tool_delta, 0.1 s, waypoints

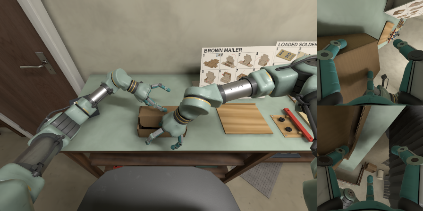R 10 501 266, -42 91 0, 1 0 -100, 109, tips 0 -63 147, 54 31 147, -54 31 147. L 18 498 458, 83 56 -5, 42 -54 73, 119, tips 0 67 147, 59 -35 147, -58 -33 146. Base. Head 0 49. Camera 1461, 0 75 66, 100 0 0

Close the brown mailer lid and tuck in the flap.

R505507508500500502503t500496499i500500500m500500500 L496490501500500519499t500500500i496498500m501497500 B500500500
